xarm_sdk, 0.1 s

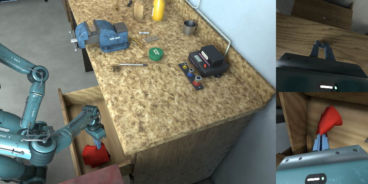R 514 -160 121, 4 -32 -95, -51 81 -30, 4. L 347 -53 66, 78 10 -62, -13 99 0, 20. Base. Camera 529 -740 1180, 19 63 -75, 97 -23 5
right.set_servo_cartesian([513.7, -159.7, 121.1, -162.7, -7.2, -150.2])
right.set_gripper_position(27)
left.set_servo_cartesian([346.5, -52.9, 65.6, -179.8, 51.9, -172.5])
left.set_gripper_position(151)
base.move(0.0, 0.0, 0.0)

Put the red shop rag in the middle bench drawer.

right.set_servo_cartesian([510.4, -131.0, 101.0, -161.6, -7.8, -150.1])
right.set_gripper_position(25)
left.set_servo_cartesian([345.2, -51.9, 64.6, -180.3, 51.6, -172.7])
left.set_gripper_position(0)
base.move(0.2, 0.0, 0.0)
